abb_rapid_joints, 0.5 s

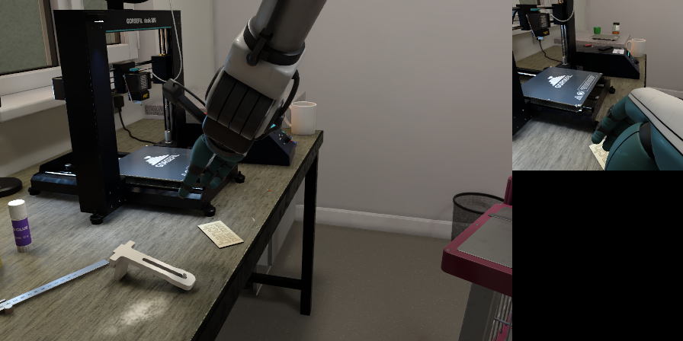R joints 10 41 -49 126 106 -19 6, 498 -604 149, 19 -51 -84, -88 -46 8, 46, tips 15 16 124, 21 77 125, 4 77 125, -12 78 122. Camera 917 -70 399, -68 -65 -33, -69 72 0
MoveAbsJ [10.3,41.5,-49.3,126.0,106.4,-19.0,5.9], vmax, fine, tool0;
g_MoveTo 45.6;
Set_thumb [15.1,16.4,124.1];
Set_index [21.0,77.0,125.1];
Set_middle [4.1,77.1,124.8];
Set_ring [-12.5,78.2,121.8];

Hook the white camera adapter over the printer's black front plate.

MoveAbsJ [21.9,44.8,-30.5,113.5,124.2,-26.9,-12.5], vmax, fine, tool0;
g_MoveTo 45.7;
Set_thumb [15.1,15.8,124.1];
Set_index [20.9,77.2,125.1];
Set_middle [4.1,77.2,124.9];
Set_ring [-12.5,78.9,121.7];
